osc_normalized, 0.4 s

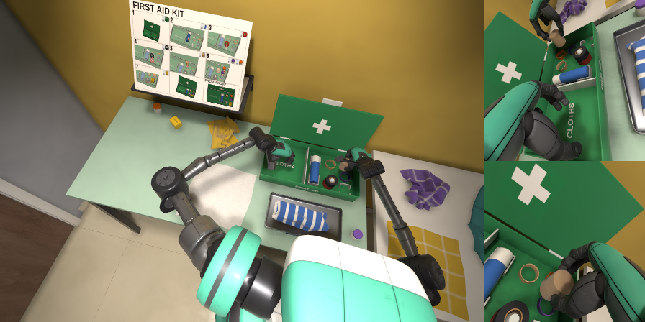R 653 -36 136, 11 2 -99, 98 15 12, 33, tips 15 22 125, 23 70 125, 6 69 125, -10 43 56, -22 42 51. L 505 224 145, 1 0 -100, -66 76 -1, 61, tips 15 -9 125, 24 -85 125, 7 -84 126, -10 -40 66, -22 -39 59. Base. Camera -14 181 1019, 45 18 -87, 46 -89 5

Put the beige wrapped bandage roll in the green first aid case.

[0.247, 0.204, -0.160, -0.001, -0.001, 0.010, 0.63, 0.000, 0.000, 0.000, 0.000, 0.000, 0.000, 0.000, 0.000, 0.000, 0.000, 0.000, 0.000, 0.000, 0.000, 0.000, -0.057, 0.159, 0.000, 0.001, -0.002, -0.030, -0.28, 0.000, 0.000, 0.000, 0.000, 0.000, 0.000, 0.000, 0.000, 0.000, 0.000, 0.000, 0.000, 0.000, 0.000, 0.000, 0.000, 0.000, 0.000]
